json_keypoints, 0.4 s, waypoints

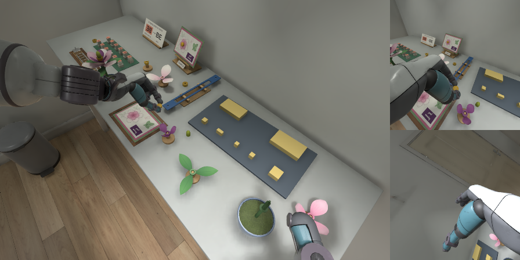R 705 39 1286, 70 71 7, 71 -71 2, 119, tips 21 -14 152, 30 130 154, 6 130 155. L 667 592 979, 50 -28 -82, -47 -88 1, 5, tips 21 -40 153, 24 -75 154, 9 -55 86. Camera 557 100 1473, 28 54 -79, 89 -45 1
{"right": {"points": [621.0, -46.2, 1277.3, 656.1, 87.7, 1284.6, 754.6, -10.3, 1286.9], "thumb": [21.3, -13.6, 151.9], "index": [29.9, 129.6, 153.6], "middle": [5.8, 130.2, 154.5]}, "left": {"points": [606.9, 625.1, 1077.7, 660.8, 580.8, 979.3, 672.4, 602.4, 979.0], "thumb": [20.9, -39.7, 152.8], "index": [23.8, -74.7, 154.3], "middle": [8.8, -54.6, 85.8]}}

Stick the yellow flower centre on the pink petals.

{"right": {"points": [621.3, -46.1, 1277.2, 656.5, 87.8, 1284.4, 754.9, -10.4, 1286.6], "thumb": [21.2, -13.5, 151.9], "middle": [5.7, 130.2, 154.5]}, "left": {"points": [530.3, 719.3, 1026.8, 584.4, 675.8, 928.4, 594.5, 694.0, 928.2], "thumb": [21.1, -42.4, 152.2], "index": [23.8, -72.7, 153.8], "middle": [8.8, -54.6, 85.6]}}
